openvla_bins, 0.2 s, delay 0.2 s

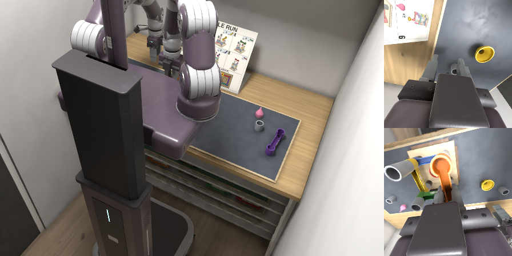R -84 -196 1447, -6 70 71, -89 -36 28, 20. L -175 -348 1711, -6 70 71, -31 67 -68, 48. Base. Camera 1111, 6 -70 -72

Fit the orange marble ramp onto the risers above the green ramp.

128 133 133 128 128 128 1 128 128 128 128 128 128 130 128 128 128
